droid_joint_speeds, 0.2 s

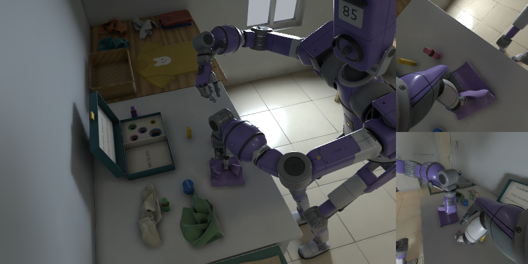R joints 87 68 -44 92 118 -80 -15, 472 -264 202, -35 36 -87, 71 71 0, 11, tips 15 29 124, 15 65 125, 7 44 74, -10 40 66. L joints 102 5 -79 74 70 -93 -34, 506 -32 47, 11 57 -81, 15 80 58, 0, tips 16 -39 122, 17 -54 123, 7 -45 63, -10 -43 56. Torso joints 370. Base. Camera 745 625 971, -14 -68 -72, -97 26 -5

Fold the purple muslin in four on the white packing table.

[0.00, 0.00, 0.00, 0.00, 0.00, 0.00, 0.00, 0.90, 0.000, 0.000, 0.000, 0.000, 0.000, 0.000, 0.000, 0.000, 0.000, 0.000, 0.000, 0.000, 0.01, -0.20, -0.08, -0.21, -0.06, -0.04, 0.02, 1.00, 0.000, 0.000, 0.000, 0.000, 0.000, 0.000, 0.000, 0.000, 0.000, 0.000, 0.000, 0.000, 0.000, 0.000, 0.000, 0.00]
